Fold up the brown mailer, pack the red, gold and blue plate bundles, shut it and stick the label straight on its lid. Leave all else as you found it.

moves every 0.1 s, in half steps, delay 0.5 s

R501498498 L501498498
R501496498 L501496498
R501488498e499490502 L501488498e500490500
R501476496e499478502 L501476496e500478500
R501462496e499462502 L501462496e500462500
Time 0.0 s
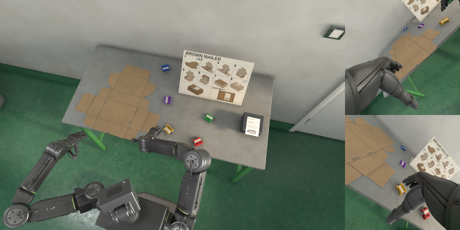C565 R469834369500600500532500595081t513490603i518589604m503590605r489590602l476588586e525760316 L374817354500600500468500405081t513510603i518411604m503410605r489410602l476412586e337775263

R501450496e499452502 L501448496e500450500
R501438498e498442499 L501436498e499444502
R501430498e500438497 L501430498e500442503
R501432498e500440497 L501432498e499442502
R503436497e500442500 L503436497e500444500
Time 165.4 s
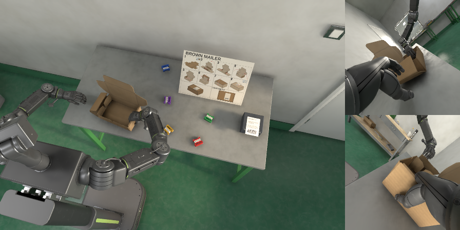C565 R435861403486599503403485519003t518533603i519550606m504547605r489546601l477544592e480791333 L352843430549587494414550509052t513493605i518428605m504428605r489429602l476427591e289791372

L591522502498488462500i500492499
L590516494499490470500
L584506483500496484500
Rt500519491 L576494477500502500500
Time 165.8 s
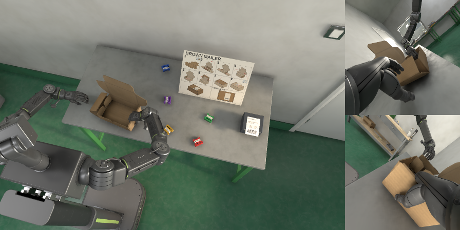C565 R435861402486599503403485520003t518533603i518549606m504547605r489546601l477544592e480791333 L357844430556582495418557507065t513499605i518421605m504422605r489421603l477422590e291793372

L569480476501512514500e501492508
L566472476502520525500
Rt499519491 L560472477504526529500
L555476478504528529500
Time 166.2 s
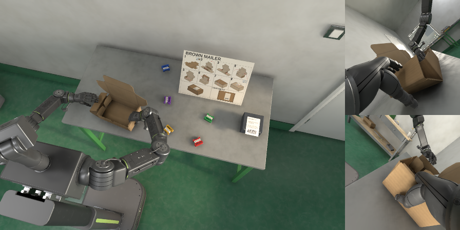C565 R435861402485599503403485519003t517533603i516549606m504547604r489546601l477544592e480791333 L374847430572569498431572501081t513510603i518411604m503410605r489410603l477412586e306801372

L551482479505526525500
L544486481503522521500
Rt498519491 L529492487503516513500
L516496493t500498501
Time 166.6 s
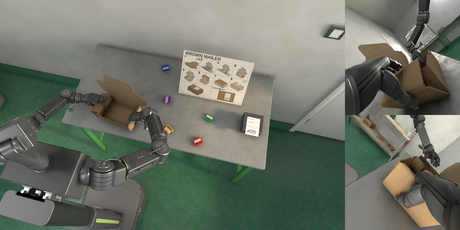C565 R435861402485599503403485520003t517533603i516549606m504547604r489546601l477544592e480792334 L384844427564576492424565508081t513511603i518411604m503410605r489410603l477412586e307800374

hold
hold
Rt497519492 Lt499496501
hold
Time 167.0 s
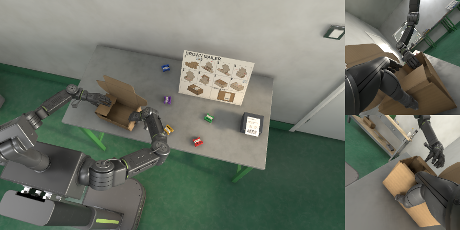C565 R435861402485599503403485519003t517533603i516549606m504547605r489546601l477544592e480792333 L391842424553584487419555520081t513512603i518411604m503410605r489410603l477412586e310796379

Lt499496501
hold
Rt496518492 Lt499496501
Rt496517492i501485494
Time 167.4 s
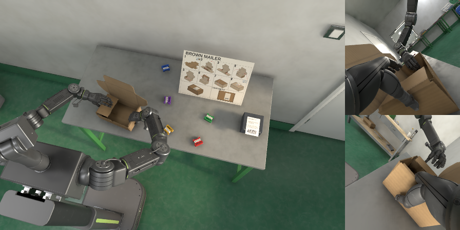C565 R435861402485599503403485520003t516533603i516549606m504547605r489546601l477544592e480792333 L391842423552584486419554521081t513512603i518411604m503410605r489410603l477412586e311796379

Lt499495501
Rt496516493i500486495
Lt499496500
Rt495517492i498487495 Lt499497500
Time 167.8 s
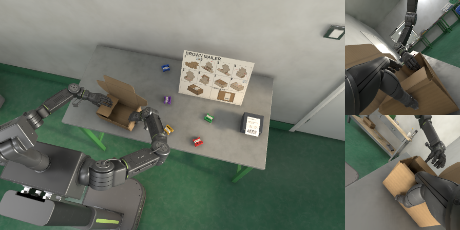C565 R435861402485599503403485520003t516533603i516549606m504547605r489546601l477544592e480792333 L391842423552584486419554521081t513511603i518411604m503410605r489410603l477412586e311796379

hold
hold
Rt495518492i499485494
Rt496519491m500493497
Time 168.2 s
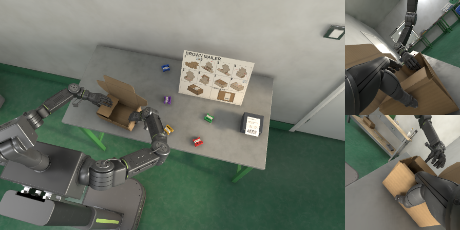C565 R435861402485599503403485520003t516533603i518550606m504547604r489546601l477544592e480792333 L391842423552584486419554521081t513509603i518411604m503410605r489410603l477412586e311796379

Ri500484493l500499500
Lt500498500
hold
Rt495519491i498486494 Lt501498500
Lt501498501
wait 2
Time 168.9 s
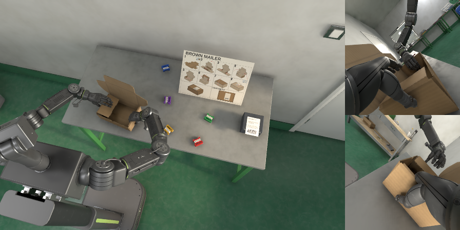C565 R435861402485599503403485520003t516533603i518549606m504547605r489546601l477544592e480792333 L391842423552584486419554521081t512508603i518411604m503410605r489410603l477412586e311796379

hold
Rt494520491i497485494l501499500 Lt501498500
Rm500493497
Ri498484494
Rt494519491i499483493 Lt500493503i500506501m500503500r500503500l500502501
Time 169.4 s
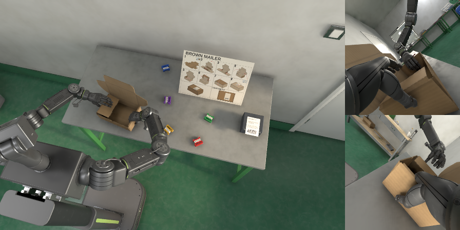C565 R435861402485599503403485520003t516533603i520550606m504547605r489546601l477544592e480792333 L391842423552584486419554521081t513508603i518411604m503410605r489410603l477412586e311796379

Rt494518491l501500499 L497500500499502502500t500495502i500511501m500509500r500509500l500507504
Rt494517492i499484494 L494502501500504503500i500514501m500512500r500511500l500510505
Rt494516493i501484494 L494504501502506501500t500499500i500512500m500512500r500511499l500511504
L493506502502506501500i500505500m500511500r500511500l500506502
Ri501485494m500494497 L493506502500506500500i500504500m500505500r500504500l500504501
Rt493515493i500486494l500501500 L493506502499506502500t500498501i499500500m500501500r500505500l500502500
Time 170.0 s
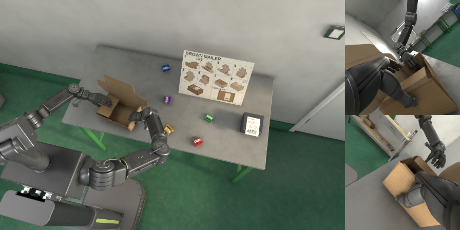C565 R435861402485599503403485520003t515533603i518550606m504547605r489546601l477543592e480792333 L391842423552584486419554521081t513508603i518412605m503411605r489411603l477413586e311796379

R501510498t493514494i500489496 L493506502499506502500t500490502i500504500m500499500r500505500l500504500
Rt493513494i499490496m501495498l499501500 L493506502502506501500
Rt493515494i499487495 L493506502502506501500t500491501m500501500
Rt493516493i499486494m501494497 L494506501502508504500t500494500i500502500r500502500l500501500
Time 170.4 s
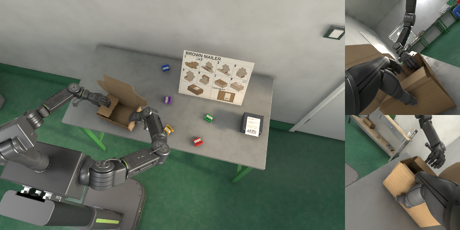C565 R435861402485599503403485520003t515532603i517549606m503547605r489546601l478544591e480792333 L390843424551585485419553524067t512506604i518427605m504426605r489426602l477425591e312795380

Rt494517492i499485494 L500506500506508515500t500495500i500502500m500502500l500501500
Rt494518492i500484494m500493497 L506506499510508526500t500495500i500502500m500502500r500502500l500502500
Rt494519491i499484493 L508506499513506534500i500503500m500503500r500502500l500503500
Rt494520491 L510508498515506535500t500496500r500503500
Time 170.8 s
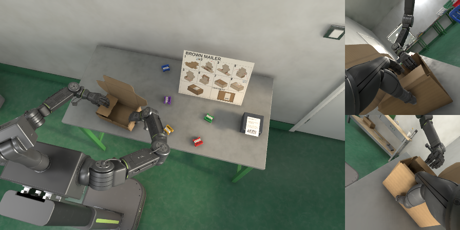C565 R435861402485599503403485520004t515532603i518549606m503547605r489546601l478545591e480792333 L389844424550585483419553526061t513502605i518430605m504426605r489430602l477429592e314795381

Rt494519491i498485494 L510514498516506537500t500495500i500503500m500502500l500502500e503472521
Ri500484493 L511522496516506537500t500494500i500503500m500503500r500503500l500502500
Rt494518492 L513532497516506537500t499496500l500503500
L511542496516506537500t499496499i500503499m500503499r500503500l500503500
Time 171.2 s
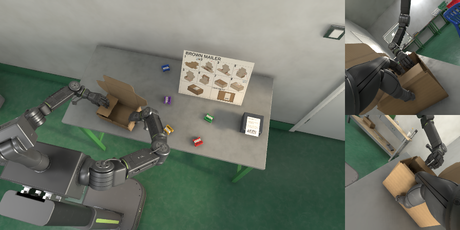C565 R435861402485599503403485520003t515532603i518549606m504547605r489546601l477545591e480792333 L388845424544588483417547531054t513497605i518432605m504428605r489432602l477431592e315793382

Rt493517493i500485494 L511548496516506537500t500495499i500503499m500503499r500503500l500503500
L510546498515506533500t501493499i500504499m500503499r500503500l500503500
Rt493516493 L507532498511504525500t501490499i500505500m500505500r500504500l500504500
Rt492515493i500486494m500494497 L504518498t501488499i500506500m500505500r500504500l500504500
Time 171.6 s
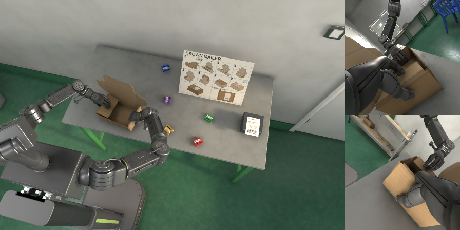C565 R435861402485599503403485520003t515532603i517549606m503547605r489546601l477545591e480792334 L389847424525596489411527537048t513494605i518435605m504431605r489435602l477433592e315790385

Rt492514494i500488496 Lt500491499i500503500r500504500
Ri499487495m500495498 Lt500494500i500500501m500501500l500502500
Rm501495498 Lt500496500i500498500
Lt500498500
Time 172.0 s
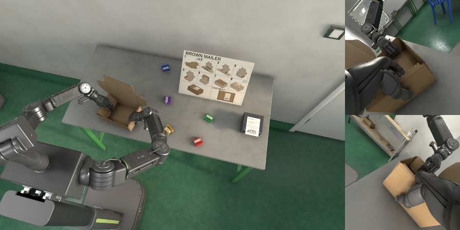C565 R435861402485599503403485520003t515532604i517549606m503547605r489546601l477545591e480792334 L390855424505600497409506541043t513492605i518439605m504434604r489439602l477437592e320788387

Lt499498500m500499501
hold
Lt499498500
L500502500t500490500i500504500m500502500
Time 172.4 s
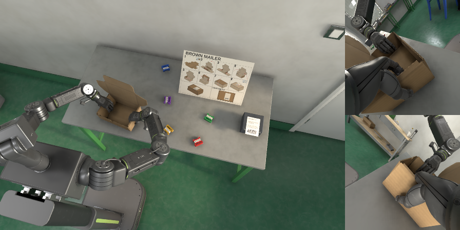C565 R435861402485599503403485520004t514532604i518549606m503547605r489546601l477545591e480792333 L390857424498600500409498542038t513490604i518442605m504439604r489443602l477441592e322787388

L497504500t501477496i499510498m500505498r500502499
R501508498 L494506501t501475495i499511497m500505498
L494506501500500500500t501472494i500513497m500508498r500504499l500503500
L497506500t502473493i500510497m500507499l500505500
L497506500t502474493i500508498m500506499l500506500
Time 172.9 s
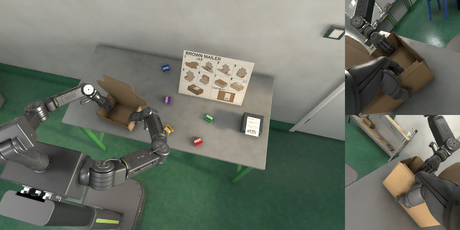C565 R435861402485599503403485520004t514532604i517549606m504547605r489546601l477545591e480792333 L390857424498600500409499542040t513492604i518441605m504438605r489443602l477441592e322787388

L497506500500500500500t502474492i500508498m500506499r501502500l500506500
R498506499 L496508499t502474491i500508498m500505499l501505500
L497508497499500502500t502475491i500508498m500505500r500502500l501504500
L497508497t503475490i499508497m500505499r500502500l500504500
